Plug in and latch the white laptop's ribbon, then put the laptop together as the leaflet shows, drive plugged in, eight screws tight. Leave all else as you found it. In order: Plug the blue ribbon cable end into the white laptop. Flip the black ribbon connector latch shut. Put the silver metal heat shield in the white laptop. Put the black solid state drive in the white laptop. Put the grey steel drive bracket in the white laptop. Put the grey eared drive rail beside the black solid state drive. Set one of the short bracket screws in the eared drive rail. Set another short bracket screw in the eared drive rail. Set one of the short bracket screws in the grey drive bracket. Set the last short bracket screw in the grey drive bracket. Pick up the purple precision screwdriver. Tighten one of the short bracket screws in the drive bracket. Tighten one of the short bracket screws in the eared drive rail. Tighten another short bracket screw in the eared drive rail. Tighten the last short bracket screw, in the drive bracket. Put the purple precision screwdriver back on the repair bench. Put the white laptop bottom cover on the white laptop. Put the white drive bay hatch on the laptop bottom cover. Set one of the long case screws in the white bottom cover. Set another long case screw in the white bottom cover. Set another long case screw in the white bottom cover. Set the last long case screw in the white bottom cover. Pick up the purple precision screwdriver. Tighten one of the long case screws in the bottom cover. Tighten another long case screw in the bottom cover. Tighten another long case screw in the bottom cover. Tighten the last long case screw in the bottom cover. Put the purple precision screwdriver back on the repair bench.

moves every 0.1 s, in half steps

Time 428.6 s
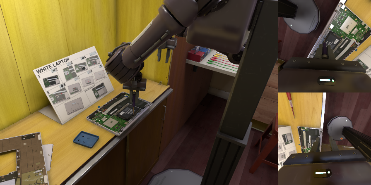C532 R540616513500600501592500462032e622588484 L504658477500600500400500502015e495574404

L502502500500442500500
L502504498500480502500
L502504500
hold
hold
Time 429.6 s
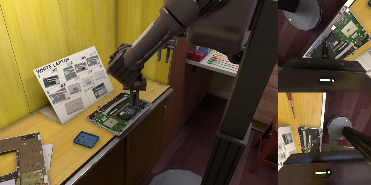C532 R540616512500600501592500462032e622588484 L504659477500600500400500497015e494574404

L502504498500602500500
L502504498500604500500
L502504498500604502500
L502504498502604502500
L501504496502604500500e472468514
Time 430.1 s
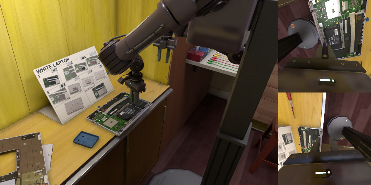C532 R540616513500600501592500462032e622588484 L504659477500600500440500580015e488567407

L502504498500604500500
L502504498500604500500
L502504498500604500500
L501504496502604500500
L499504496502604500500
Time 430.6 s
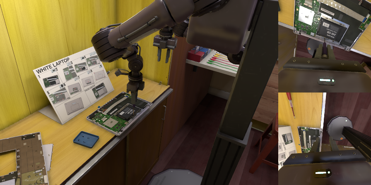C532 R540616513500600501592500462032e622588484 L504659476500600500540500592015e482559412

L500504498502604500500
L500504498500604500500
L500504498500604502500
L500504498502604500500
L500504498502604500500
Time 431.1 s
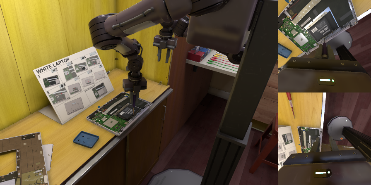C532 R540616513500600501592500462032e622588484 L504659476500600499598500521015e479551418

L500504498500604500500
L500504500500604500500e495460532
L500504498502604500500
L500504498502604500500
L500504500500604502500e503478524
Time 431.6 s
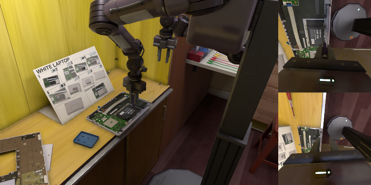C532 R540616513500600501592500462032e622588484 L503659476500600499573499432015e478541426

L502502500500598502500e503486516
L500498498502562500500
L499494496502516500500
L499494496500462500500
L501496496500420500500
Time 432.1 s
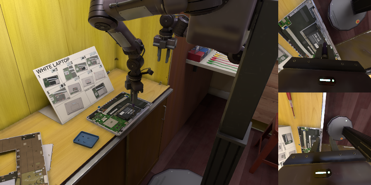C532 R540616513500600501592500462032e622587484 L503658476500600500540500409015e478540426

L503500495500402500500
L502500498500400500500
L502500498500400500500
L502498498500400500500
L502500498500398500500
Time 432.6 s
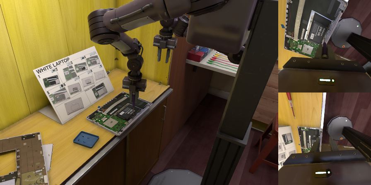C532 R540616513500600501592500462032e622587484 L504658476500600500597500477015e478549419

L503500497500398500500
L504500499500400502500
L502498500500400502500
L502500500500400500500
L502500500500398500500e510522488
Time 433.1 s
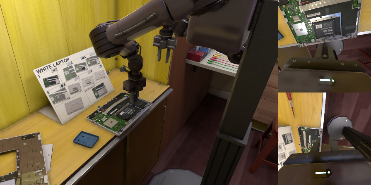C532 R540616513500600501592500462032e622587484 L504658476500600500568500573015e482558412

L504500499500398500500
L502498500500400500500
L502500500500400500500
L502500500500398500500
L502500500500400500500
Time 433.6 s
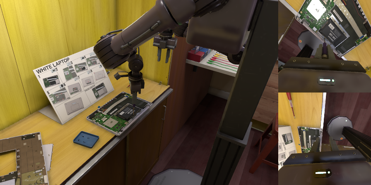C532 R540616513500600501592500462032e622588484 L504658476500600500479500598015e486565408

L502498500500400500500
L502498500500398500500e519520492
L502500500500398500500
L500500502500400500500
L500500500500400500500
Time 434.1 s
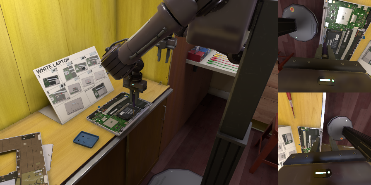C532 R540616513500600501592500462032e622588484 L504658477500600500408500540015e492571405

L500498500500400502500
L500500498500406502500
L502502498500440500500
L502506500
hold
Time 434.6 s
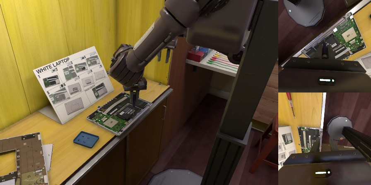C532 R540616512500600501592500462032e622588484 L504659477500600500403500476015e497576403

hold
hold
L502504500502542500500
L502504498502586500500
L502504498502602500500
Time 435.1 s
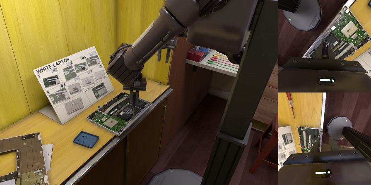C532 R540616512500600501592500462032e622588484 L504659477500600500400500506015e494574404

L502504500500604500500
L504504499500604502500
L503504497502604502500
L502504498502604500500e472468512
L502504498500604500500
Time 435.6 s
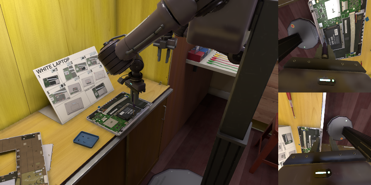C532 R540616513500600501592500462032e622588484 L504659477500600500440500580015e487567408

L502504498500604500500
L502504498502604500500
L501504496502604500500
L502504498500604500500
L502504498500604500500
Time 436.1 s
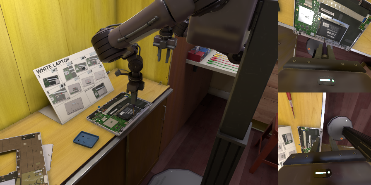C532 R540616512500600501592500462032e622588484 L504659476500600500539500592015e482559412

L500504498500604500500
L499504496502604500500
L499504496502604500500
L500504498500604500500
L500504498500604500500
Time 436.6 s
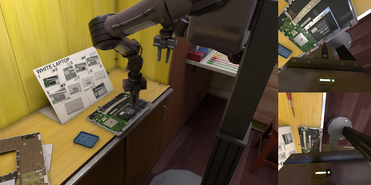C532 R540616512500600501592500462032e622588484 L504659476500600499598500521015e479551418

L500504498500604500500e492462530
L500504498502604500500
L500504498502604500500
L500504498502604502500
L500504500500604502500e503478526
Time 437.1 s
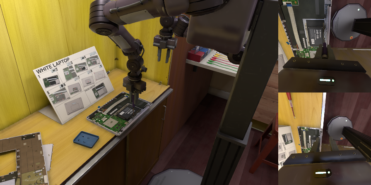C532 R540616512500600501592500462032e622588484 L504659476500600500573500432015e478541426

L500502500500598500500e504486518
L500498498500562500500
L500494498502516500500
L502494498500462500500
L501496496500420500500
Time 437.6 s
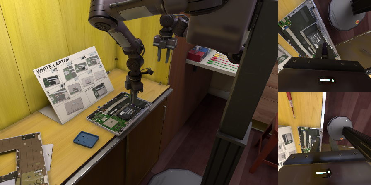C532 R540616513500600501592500462032e622587484 L503658477500600500547500412015e478540427

L501500494500404500500
L501500496500400502500
L502500498500400502500
L502498498500400500500
L502498498500398500500
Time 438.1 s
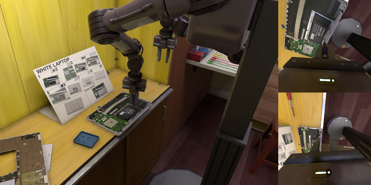C532 R540616513500600501592500462032e622587484 L503658476500600500597500477015e478549419

L503500497500400500500
L503500497500400500500
L502500500500398502500
L502500500500398502500
L504500499500400500500e510522488
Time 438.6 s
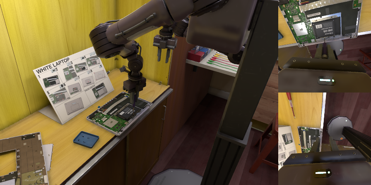C532 R540616513500600501592500462032e622587484 L504658476500600500568500573015e482558412

L504498499500400500500
L502498502500398500500
L502500500500398500500
L502500500500400500500
L502500500500400500500
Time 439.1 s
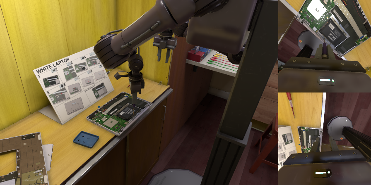C532 R540616513500600501592500462032e622588484 L504658476500600500489500599015e486565408

L502500500500400500500
L500500500500398500500
L500498500500398500500e519520492
L502498500500400502500
L502500500500400502500
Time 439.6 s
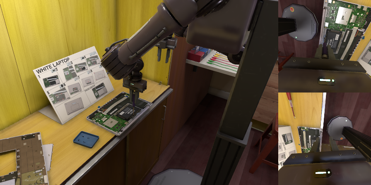C532 R540616513500600501592500462032e622588484 L504658477500600500408500539015e491571405

L500500500500400500500
L500500500500406500500
L500502500500442500500
L502504500500480500500
L502504498
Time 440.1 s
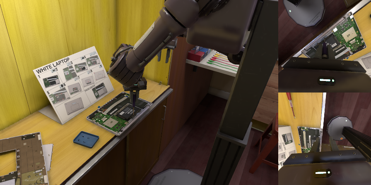C532 R540616512500600501592500462032e622588484 L504659477500600500403500476015e497576404

hold
hold
L502504498500544500500
L502504498500586500500
L502504498500602500500
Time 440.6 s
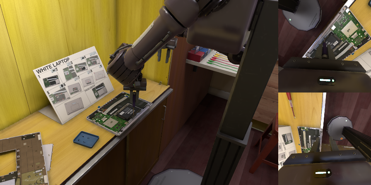C532 R540616512500600501592500462032e622588484 L504659477500600500400500506015e494574404

L502504498500604500500
L502504498500604500500
L502504498502604500500
L501504496502604500500e472468512
L501504496502604502500
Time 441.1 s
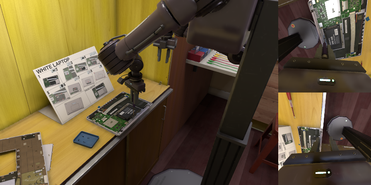C532 R540616512500600501592500462032e622588484 L504659477501600500448501585015e487567408

L502504498500604502500
L502504498500604502500
L500504498500604500500
L500504498502604500500
L500504498502602500500
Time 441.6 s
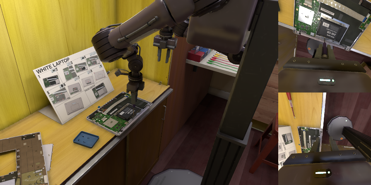C532 R540616513500600501592500462032e622588484 L504659476501600499540500592015e482559412

L500504498502604502500
L500504498502604502500
L500504498500604500500
L500504500500604500500
L500504498502604500500
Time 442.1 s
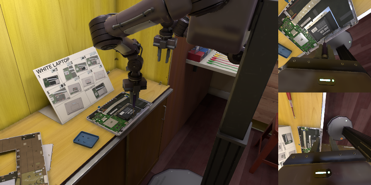C532 R540616512500600501592500462032e622588484 L504659476500600499598500520015e479551418

L500504498502604500500e492462528
L500504500502604500500
L500504500502604500500
L500504500502604500500
L500504500502604500500e503480524
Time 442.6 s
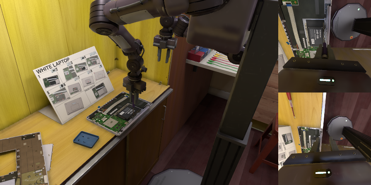C532 R540616512500600501592500462032e622588484 L503659476500600499579499439015e478541426

L502502500502596502500e501484514
L502498498502562502500
L500494498500516500500
L499494496500462500500
L501496496500422500500
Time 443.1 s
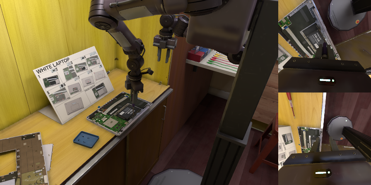C532 R540616513500600501592500462032e622588484 L503658477500600500548500412015e478539427

L503500495500404500500
L501500496500400500500
L502500498500400500500
L502498500500398500500
L502500498500398502500
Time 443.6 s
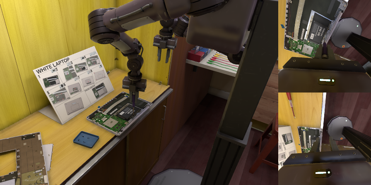C532 R540616513500600501592500462032e622588484 L504658476500600500599499486015e478549419

L503500497500400502500
L503500497500400500500
L502498500500400500500
L502500500500398500500
L502500500500398500500
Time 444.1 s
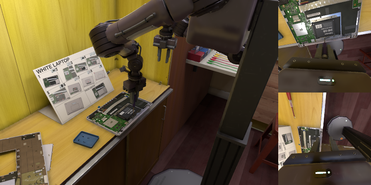C532 R540616513500600501592500462032e622588484 L504658476501600500568500573015e481557413

L502500500500400502500e512520487
L502498500500400502500
L502498502500398500500
L502500500500398500500
L502500500500400500500
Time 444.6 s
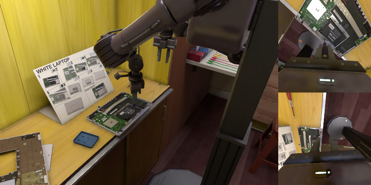C532 R540616513500600501592500462032e622588484 L504658476500600500489500599015e486564408

L502500500500400500500
L502500500500398500500
L502498500500400500500
L500498500500400500500
L500500500500400502500
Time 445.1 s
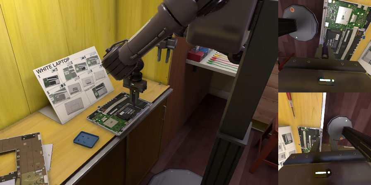C532 R540616513500600501592500462032e622588484 L504658477500600500408500540015e492572405

L502500500500398500500e521520493
L502500500500406500500
L500502500500442500500
L500506498500480500500
hold
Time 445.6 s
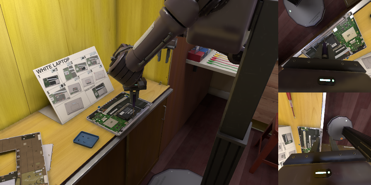C532 R540616513500600501592500462032e622588484 L504659477500600500403500476015e497576403

hold
L502504498500544500500
L503504497500586500500
L503504497500602500500
L503504497500604502500
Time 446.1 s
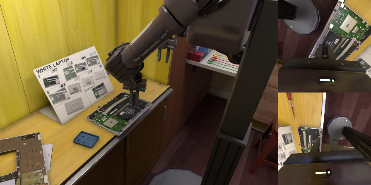C532 R540616513500600501592500462032e622588484 L504659477500600500403500525015e493572405

L502504498500604500500
L501504496500604500500
L501504496502604500500
L501504496502604500500
L502504498500604500500
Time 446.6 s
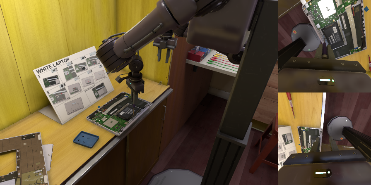C532 R540616512500600501592500462032e622588484 L504659476501600500465500594015e487565408

L502504498500604502500e478468521
L502504498500604502500
L499504496502604500500
L499504496502604500500
L500504498502604500500
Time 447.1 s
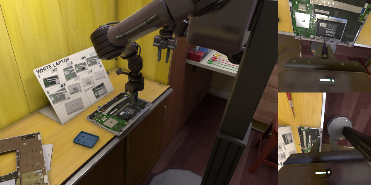C532 R540616513500600501592500462032e622588484 L504659476501600500548500588015e481557413

L500504498500604502500
L500504498500604502500
L500504498502604500500
L500504500502604500500
L500504500502604500500
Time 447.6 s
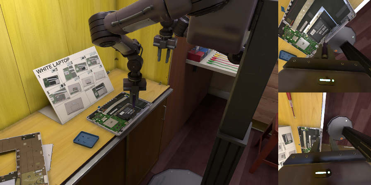C532 R540616513500600501592500462032e622588484 L504659476501600499599499511015e479549419

L500504500502604500500
L500504500502604500500e497460533
L500504500502604502500
L500504500502604502500e503480524
L500502500500596500500e503490512
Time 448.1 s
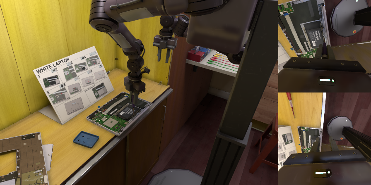C532 R540616513500600501592500462032e622588484 L504659476500600499566500425015e478540427

L500498500502560500500
L500494498502516500500
L501494496500464500500
L503496495500422500500
L503500493500402500500
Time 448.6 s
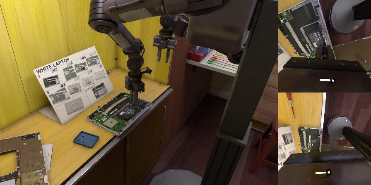C532 R540616513500600501592500462032e622588484 L504658477500600500554500416015e478541425

L501500496500398500500
L500500498500400500500
L502500500500400502500
L503500497500400502500
L503498497500400500500
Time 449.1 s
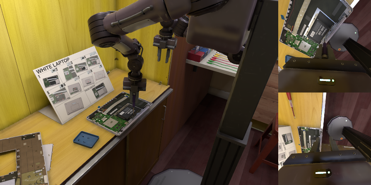C532 R540616513500600501592500462032e622588484 L504658476500600500600500505015e479551417

L502498500500398500500
L502500500500398500500
L502500498500400500500
L504500499500400500500e512522487
L504500501500400500500
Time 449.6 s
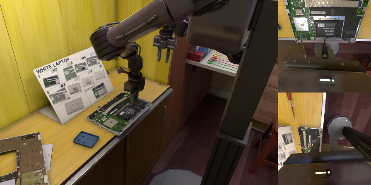C532 R540616513500600501592500462032e622588484 L504658476501600500553500585015e482559412

L502498502500400502500
L502500500500398500500e514524489
L502500500500398500500
L502498498500398500500
L500498500500400500500
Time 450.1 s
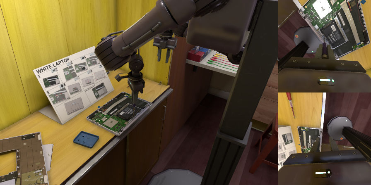C532 R540616513500600501592500462032e622588484 L504658476500600500461500592015e486566408

L500500500500400500500
L502500502500398500500
L502500500500400500500
L500498500500400502500
L500498498500398502500
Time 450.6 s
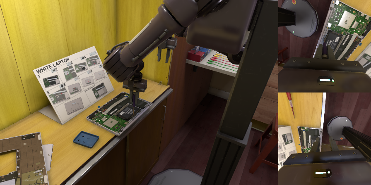C532 R540616513500600501592500462032e622588484 L504659477500600500402500521015e493573404

L500500498500406500500
L500504500500442500500
L502506500500480500500
hold
hold
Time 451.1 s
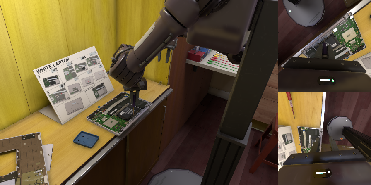C532 R540616512500600501592500462032e622588484 L504659477500600500403500476015e497576403

L502504500500544500500
L502504500500586500500
L502504498502602500500
L502504498502602500500e469470509
L503504497500604500500
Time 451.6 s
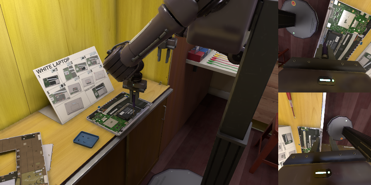C532 R540616512500600501592500462032e622588484 L504659477500600500410500543015e491571405

L503504497500604500500
L502504498500604500500
L502504498502604500500
L501504496502604500500
L501504496502604500500
